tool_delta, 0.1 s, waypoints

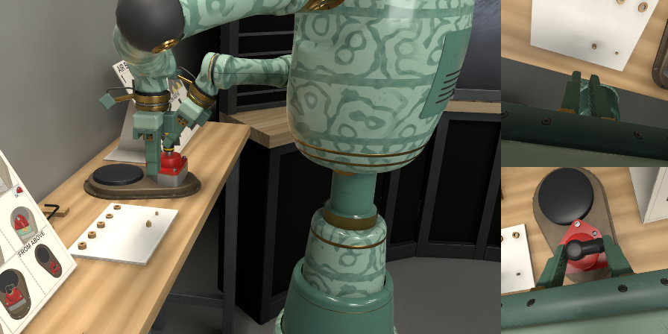R -176 440 1284, -54 84 8, 15 0 99, 48. L -176 412 1028, 0 100 -1, 10 1 100, 12. Base. Camera 1422, 1 37 93, 100 -4 0

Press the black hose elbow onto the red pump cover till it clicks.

R495500506500500500490 L500500500500500498500 B500500500
